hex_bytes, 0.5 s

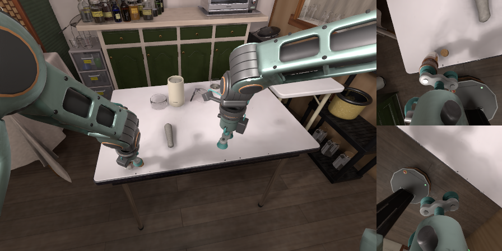R 115 422 378, -2 100 -2, 50 2 87, 40. L -202 537 389, -17 94 30, 92 26 -30, 0. Camera 642, 0 69 72, 100 0 0

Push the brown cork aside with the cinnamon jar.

80080080080080080000093699B7E5800800800FFF
